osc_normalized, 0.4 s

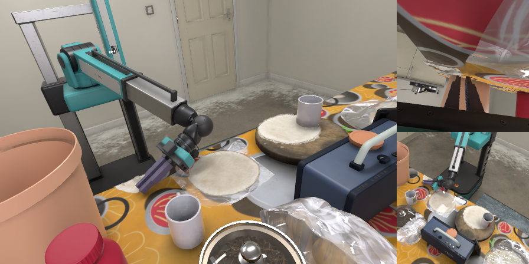R 754 26 772, 13 -90 -41, 98 18 -8, 12. Camera 1330 -21 1246, -79 35 -50, 47 87 -12

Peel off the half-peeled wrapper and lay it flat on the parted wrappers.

[0.063, 0.007, 0.013, 0.000, 0.000, 0.000, 0.73]
